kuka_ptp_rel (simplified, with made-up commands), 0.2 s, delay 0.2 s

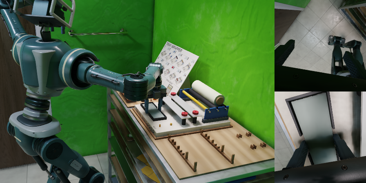R joints 77 94 -80 122 -91 87 -32, 324 -417 52, 0 0 -100, 87 -50 0, 57. L joints 2 134 10 95 135 -96 10, 357 412 328, 0 0 -100, 0 -100 0, 110. Torso joints 359. Base. Camera -660 -1153 640, 70 60 -37, 66 -75 3

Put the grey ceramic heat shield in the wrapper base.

R: PTP_REL {A1 -0.03, A2 -0.09, A3 -0.03, A4 -0.10, A5 0.03, A6 0.06, A7 -0.01}
R: GRIP(72.1)
